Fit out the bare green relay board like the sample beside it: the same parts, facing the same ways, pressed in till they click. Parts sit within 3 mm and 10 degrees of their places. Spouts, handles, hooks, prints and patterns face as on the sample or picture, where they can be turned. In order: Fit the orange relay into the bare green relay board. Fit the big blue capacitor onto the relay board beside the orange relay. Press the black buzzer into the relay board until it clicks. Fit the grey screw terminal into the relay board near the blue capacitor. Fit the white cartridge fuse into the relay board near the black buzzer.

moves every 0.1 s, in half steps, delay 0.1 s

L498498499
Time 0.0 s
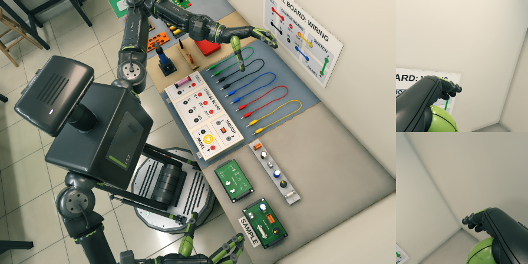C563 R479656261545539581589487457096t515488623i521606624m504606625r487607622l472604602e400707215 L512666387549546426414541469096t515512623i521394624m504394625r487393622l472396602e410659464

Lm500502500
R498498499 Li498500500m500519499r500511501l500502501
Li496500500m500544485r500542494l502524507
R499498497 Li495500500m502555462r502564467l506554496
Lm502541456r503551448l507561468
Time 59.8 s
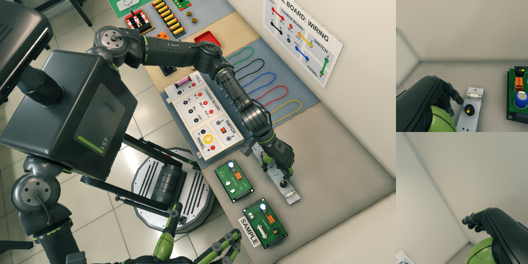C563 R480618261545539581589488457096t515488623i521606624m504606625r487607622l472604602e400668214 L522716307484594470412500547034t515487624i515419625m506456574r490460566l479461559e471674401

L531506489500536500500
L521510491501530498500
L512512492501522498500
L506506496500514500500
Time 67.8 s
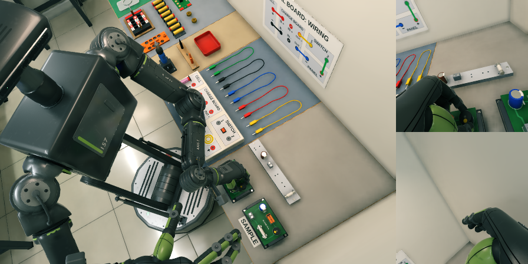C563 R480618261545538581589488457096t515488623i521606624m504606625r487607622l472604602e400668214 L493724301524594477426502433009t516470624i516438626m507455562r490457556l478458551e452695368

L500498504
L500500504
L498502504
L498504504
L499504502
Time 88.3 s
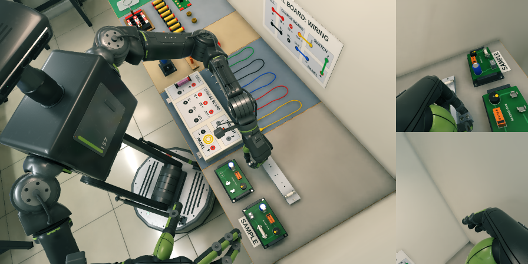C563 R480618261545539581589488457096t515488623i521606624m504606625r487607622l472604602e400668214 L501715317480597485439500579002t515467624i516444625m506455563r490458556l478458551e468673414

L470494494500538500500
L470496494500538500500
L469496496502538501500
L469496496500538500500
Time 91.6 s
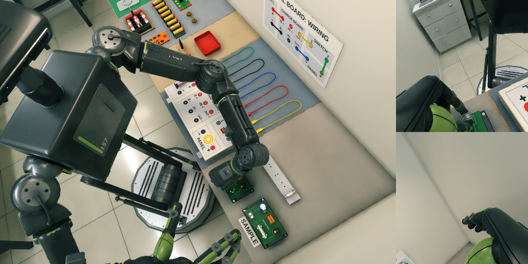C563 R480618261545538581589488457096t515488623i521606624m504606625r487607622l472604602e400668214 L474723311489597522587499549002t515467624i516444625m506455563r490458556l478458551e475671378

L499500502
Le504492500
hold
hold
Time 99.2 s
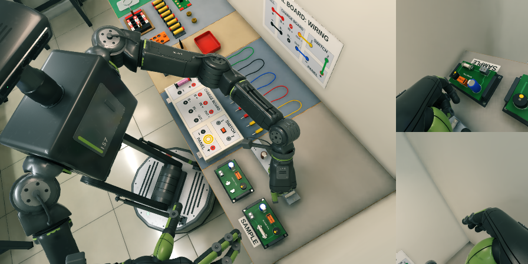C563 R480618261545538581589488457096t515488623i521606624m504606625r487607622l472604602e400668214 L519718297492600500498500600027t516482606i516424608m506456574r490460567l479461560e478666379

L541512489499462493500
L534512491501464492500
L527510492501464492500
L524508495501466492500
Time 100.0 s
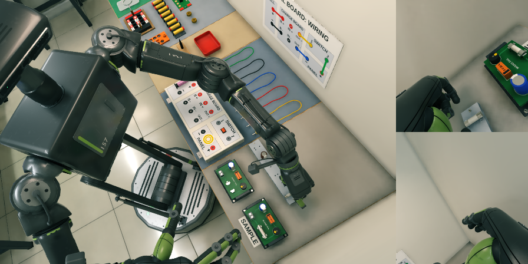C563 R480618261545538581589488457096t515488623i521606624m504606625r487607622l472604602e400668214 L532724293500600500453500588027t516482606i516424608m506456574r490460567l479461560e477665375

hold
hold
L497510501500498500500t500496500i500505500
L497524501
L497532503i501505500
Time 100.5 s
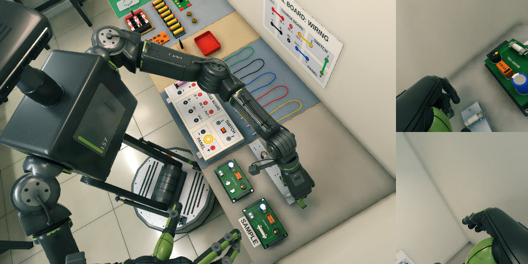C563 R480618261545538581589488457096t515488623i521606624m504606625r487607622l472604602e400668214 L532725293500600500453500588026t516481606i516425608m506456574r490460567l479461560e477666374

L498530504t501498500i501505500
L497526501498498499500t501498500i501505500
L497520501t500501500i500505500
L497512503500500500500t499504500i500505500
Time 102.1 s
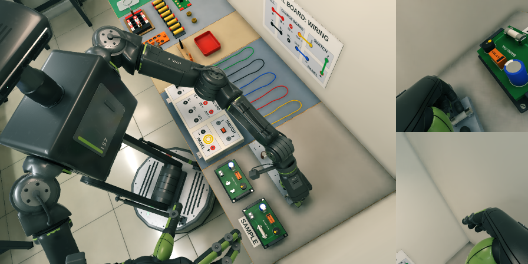C563 R480618261545538581589488457096t515488623i521606624m504606625r487607622l472604602e400668214 L532735292500600500452500588013t516478606i519445607m507456572r490460565l479461558e474669370

Lt501498500m500500497r500500497l500500497
Li501504499m500500497r500500497l500500498
Lt500499500m500500497r500500497l500500498
Lt500499500i500502499r500500499
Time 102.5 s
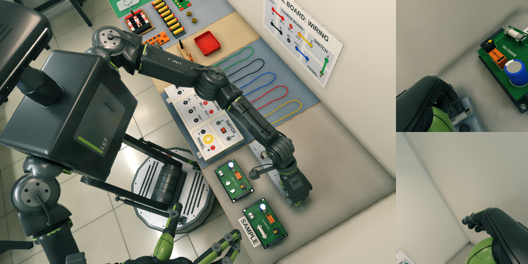C563 R480618261545538581589488457096t515488623i521606624m504606625r487607622l472604602e400668214 L532735292500600500452500588010t517476606i519446607m507456569r490460561l479461555e474669370

L496498505i499496500m500500502r500500502l500500501
L496496505t500499501i498489501m500500506r500500502l500500503
Lt500499501i498487501r500499504
Li498489501m500501503r500499504
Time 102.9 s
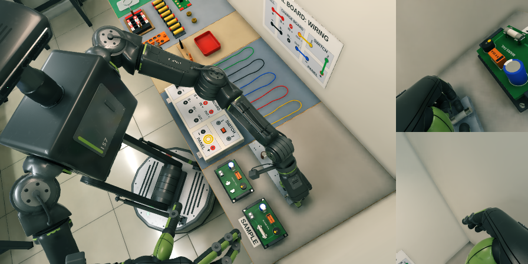C563 R480618261545538581589488457096t515488623i521606624m504606625r487607622l472604602e400668214 L532735293500600500452500588012t517475606i518440607m507456572r490460562l478461556e474669371

Li499491501m499500502l500500502
Li499492501
Lt501495500i500502502l501500502
hold
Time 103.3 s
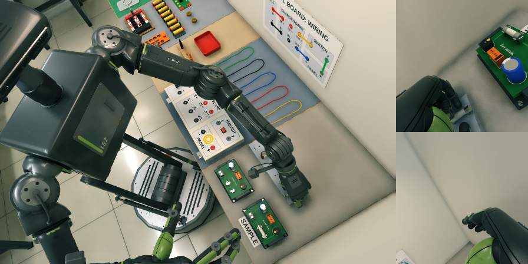C563 R479618261545539581589487457096t515488623i521606624m504606625r487607622l472604602e400668214 L532735293500600500452500588013t517474606i518435606m506457574r490459566l478461558e474669371

Li500503502
Lt500497500i500504501l500500501
Lt500497500i500505501
hold
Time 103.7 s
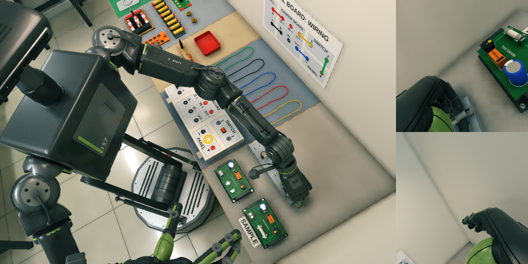C563 R480618261545538581589488457096t515488623i521606624m504606625r487607622l472604602e400668214 L532734292500600500452500588005t518468607i518440608m506457574r490459566l479461559e475669371

Lt500497500i501505500
Lt500497500i501506500
Lt500499500i500501500
Lt500500498i500502498m500500499r500500499l500500499
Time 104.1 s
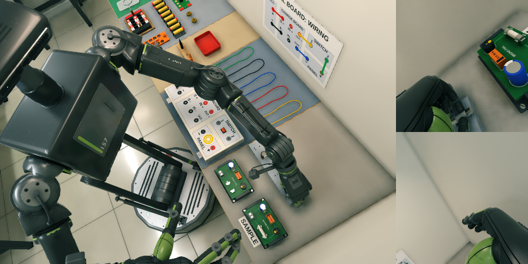C563 R480618261545538581589488457096t515488623i521606624m504606625r487607622l472604602e400668214 L532734292500600500452500588000t518466607i519445609m506457574r490459566l479461560e475669371

Lt500498497i500503497m501500497r500500497l500500497
hold
Lt501497499i501505498m500500497r500500497l501500497
Lm500500497r500500497l501499498
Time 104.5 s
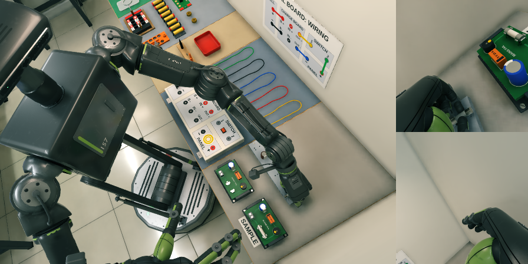C563 R480618261545538581589488457096t515488623i521606624m504606625r487607622l472604602e400668214 L532734292500600500452500588000t518465605i519445608m507456571r490459563l479461557e474669371

Lm500500497l501499498
Lm500500497r500500497l500500498
Lm500500497l500500498
hold
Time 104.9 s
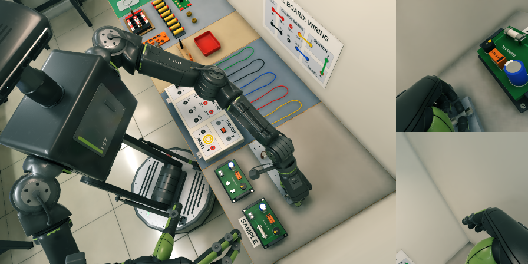C563 R480618261545538581589488457096t515488623i521606624m504606625r487607622l472604602e400668214 L532734292500600500452500588000t518465606i519445608m507456568r491459560l479460554e475669371

Lm500500497r499499498l500499498
hold
hold
L497494503
L497490503
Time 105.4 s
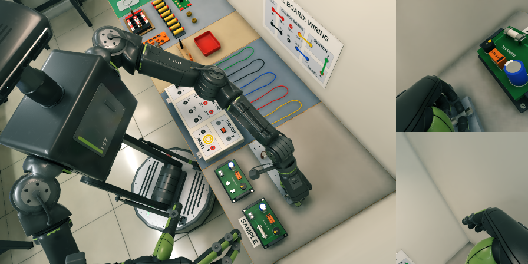C563 R480618261545538581589488457096t515488623i521606624m504606625r487607622l472604602e400668214 L532734292500600500452500588000t518465606i519445608m507456564r490459558l479459552e475669371

L498484504
L498478504500498500500
L494476504500494500500
L488480504498486499500
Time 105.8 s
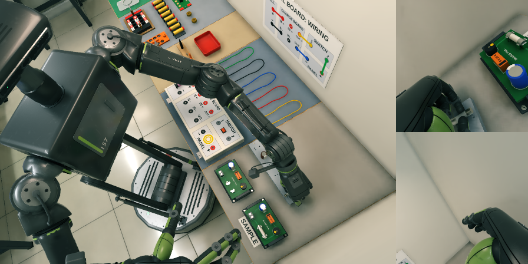C563 R480618261545538581589488457096t515488623i521606624m504606625r487607622l472604602e400668214 L532731293500600500451500587000t518465606i519445608m507456564r490459558l479459552e475668372

L481484503498476499500e507496525
L476486505500466500500e503498523
L471484507500462500500
L465486507500462500500
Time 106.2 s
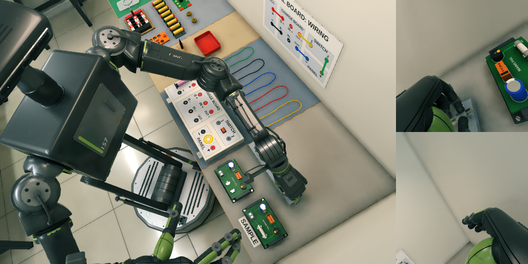C563 R480618261545538581589488457096t515488623i521606624m504606625r487607622l472604602e400668214 L528728293500600500434500575000t518465606i519445608m507456564r490459558l479459552e476668378

L460488507500462500500
L456486506498462499500
L451488508498462499500
L448488511500460500500
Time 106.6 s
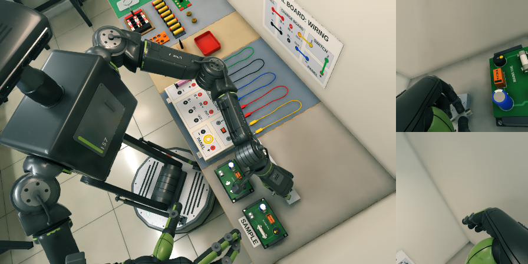C563 R480618261545538581589488457096t515488623i521606624m504606625r487607622l472604602e400668214 L519726295501600500416501554000t518465606i519445608m507456564r490459558l479459552e475671381

L445488512500462500500
L440488509500462500500e490516487
L438492509499462502500e488516482
L440492509499462502500e484518476
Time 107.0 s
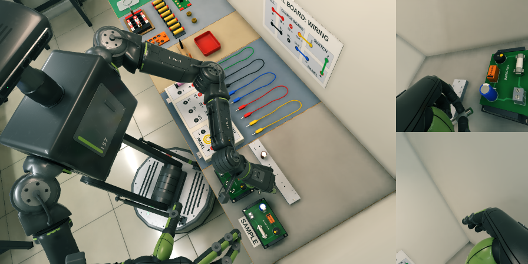C563 R480618261545538581589488457096t515488623i521606624m504606625r487607622l472604602e400668214 L507724297501600500404501527000t518465606i519445608m507456564r490459558l479459552e472676380

L443494511500462500500e483520473
L446496510502462501500
L447498508502462501500
L451498508500464500500
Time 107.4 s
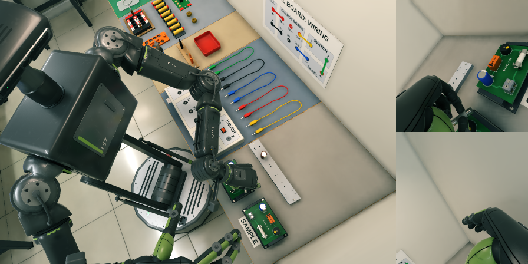C563 R480618261545538581589488457096t515488623i521606624m504606625r487607622l472604602e400668214 L494723299500600500400500497000t518465606i519445608m507456564r490459558l479459552e468681375

L458500508500464500500
L464500509500462500500
L469504507499462502500e495494465
L472506504499464502500e533448468
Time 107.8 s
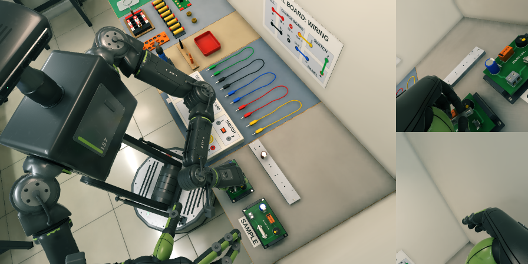C563 R480618261545538581589488457096t515488623i521606624m504606625r487607622l472604602e400668214 L486723300500600500405500469000t518465606i519445608m507456564r490459558l479459552e463685369

L481506505500472500500e539440473
L488510508502482501500e520464483
L491510505502490501500e505488489
L497506503e500498496
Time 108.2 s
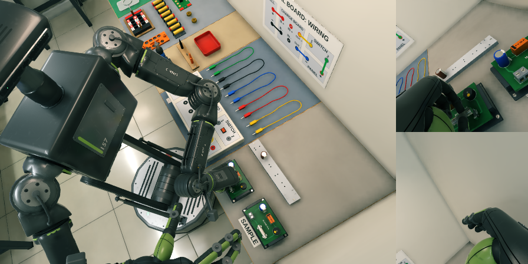C563 R480618261545538581589488457096t515488623i521606624m504606625r487607622l472604602e400668214 L482726300500600501412500452000t518465606i519445608m507456564r490459558l479459552e468676364

hold
L499500502
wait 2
L500502504498502499500
L500506504496504498500
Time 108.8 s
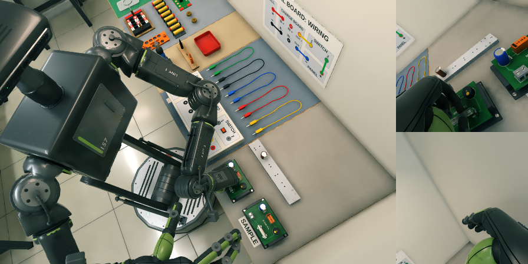C563 R480618261545538581589488457096t515488623i521606624m504606625r487607622l472604602e400668214 L482727300500600501413500451000t518465606i519445608m507456564r490459558l479459552e468676363

L500506504
L499504502497502501500
L499502502
hold
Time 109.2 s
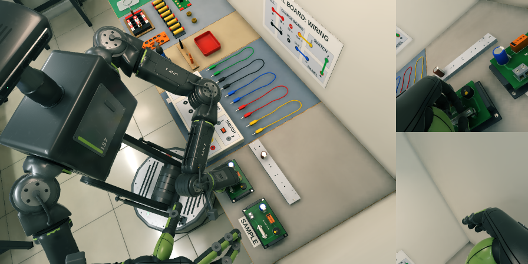C563 R480618261545538581589488457096t515488623i521606624m504606625r487607622l472604602e400668214 L482728301500600499412500453000t518465606i519445608m507456564r490459558l479459552e468677364

hold
L499498502501500498500
L499498502503500499500
L499500502
hold
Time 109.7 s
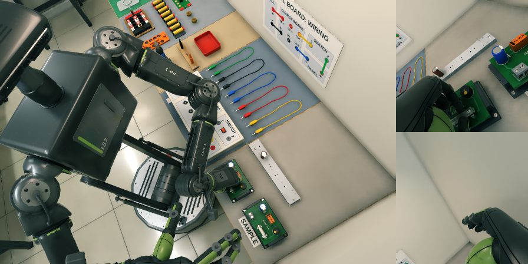C563 R480618261545538581589488457096t515488623i521606624m504606625r487607622l472604602e400668214 L482728301500600500411500453000t518465606i519445608m507456564r490459558l479459552e468677364

L497500501
L497502503
hold
hold
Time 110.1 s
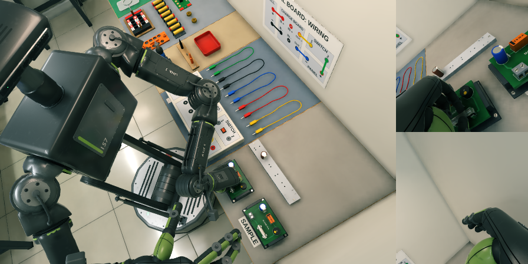C563 R480618261545539581589488457096t515488623i521606624m504606625r487607622l472604602e400668214 L482729301500600500412500453000t518465605i519445608m507456564r490459558l479459552e468677364

L497496501
L497492501
L497492501
hold
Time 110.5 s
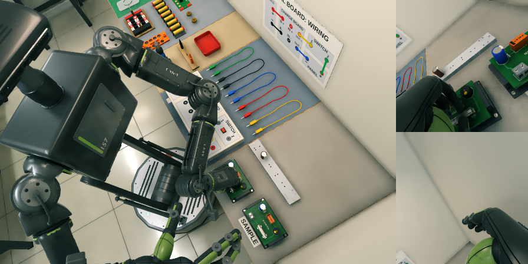C563 R480618261545538581589488457096t515488623i521606624m504606625r487607622l472604602e400668214 L482728301500600500411500453000t518465606i519445608m507456564r490459558l479459552e468677364

hold
hold
L500498504496500498500
L500500504493500497500
L500502504
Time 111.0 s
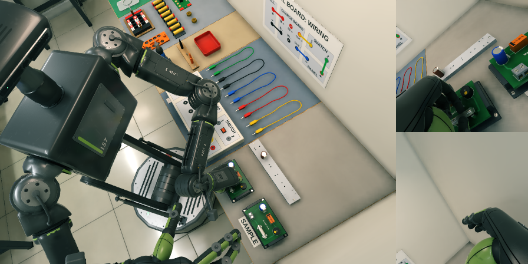C563 R480618261545538581589488457096t515488623i521606624m504606625r487607622l472604602e400668214 L482728301500600499411500454000t518465606i519445608m507456564r490459558l479459552e468677365

L500502504
L498502504t499498500i501505497m500499500r500499499
L498502504
L499502502
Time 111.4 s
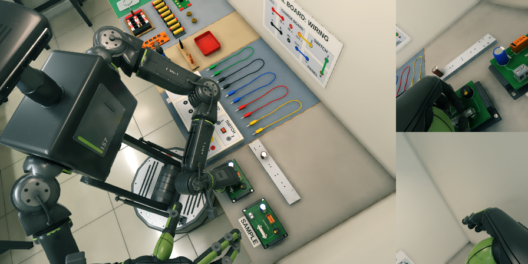C563 R480618261545538581589488457096t515488623i521606624m504606625r487607622l472604602e400668214 L482729301501600497412500453000t518465606i519445608m507456564r490459558l479459552e468678366

hold
hold
L497496503
L497490503
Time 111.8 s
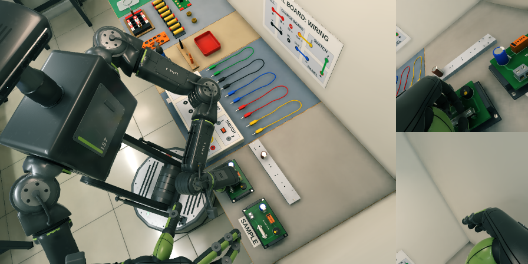C563 R480618261545538581589488457096t515488623i521606624m504606625r487607622l472604602e400668214 L482729301501600497412500453000t518466606i519446608m507456564r490458557l479459552e468678366

L497490501
hold
hold
hold
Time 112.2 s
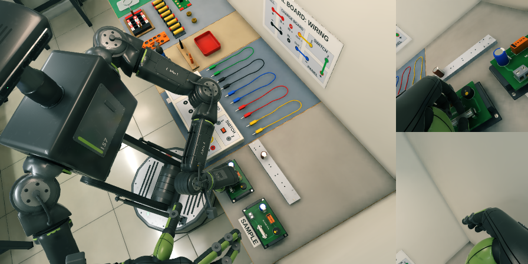C563 R479618261545538581589488457096t515488623i521606624m504606625r487607622l472604602e400668214 L482728301501600497411500453000t517466607i519446608m507455564r490458557l479459552e468677366

L500500504495498496500
L502500505493498495500
L500500504494498498500t501497498i501504497
hold
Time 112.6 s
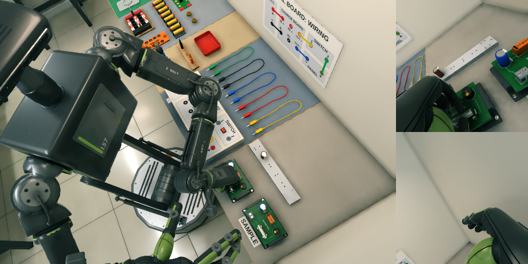C563 R480618261545539581589488457096t515488623i521606624m504606625r487607622l472604602e400668214 L483728301504600494412500453000t517466607i519446608m507455564r490458557l479459552e468678367

hold
L498498499500502500500
L498500499500504500500
hold
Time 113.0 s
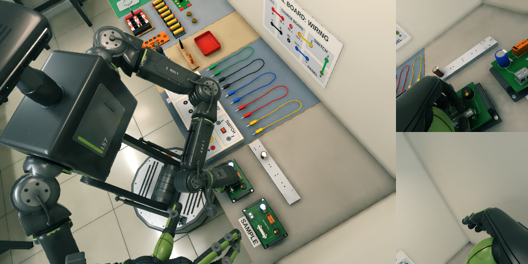C563 R480618261545538581589488457096t515488623i521606624m504606625r487607622l472604602e400668214 L482728301503600494412500453000t518466606i519446608m507455564r490458557l479459552e468678367

L499502502
L499504502
hold
hold
